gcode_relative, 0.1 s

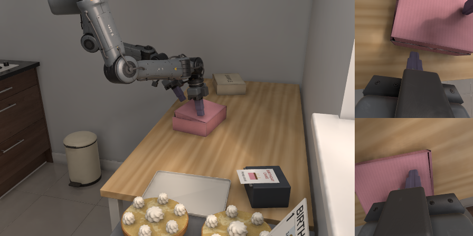R 460 -84 87, 13 -11 -99, -64 -77 0, 0. L 419 108 90, 44 -37 -82, -64 -77 0, 0. Base. Camera 110 -1399 648, 17 90 -39, 98 -19 -2

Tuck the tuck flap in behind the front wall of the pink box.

T1 G91 G1 X-0.5 Y-0.8 Z-2.7
T2 G91 G1 X-7.9 Y5.5 Z8.7 A0.0 B0.0 C0.0 S0.1
